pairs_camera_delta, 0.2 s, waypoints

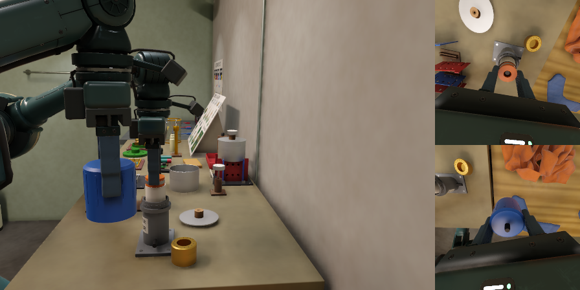R -138 42 418, -2 98 20, 37 19 -91, 61. L -125 61 659, -2 98 20, 11 20 -97, 37. Base. Camera 1181, 2 -98 -20

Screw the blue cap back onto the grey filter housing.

R: position x=+0 y=+0 z=+0 grip=-9 | L: grip=+19 | base forward=+0 left=+0 turn_left=+0.0
